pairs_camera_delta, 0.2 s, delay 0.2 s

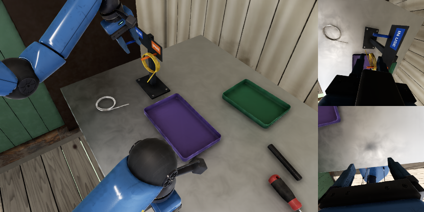R 1 223 532, 5 61 79, 55 64 -53, 94. L -94 -210 807, 32 51 80, 78 -62 8, 38. Base. Camera 1521, -3 -69 -73

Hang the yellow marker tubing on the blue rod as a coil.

R: position x=+0 y=+0 z=+0 | L: position x=+19 y=+9 z=+26 rotation rx=+0.0 ry=+0.3 rz=+0.3
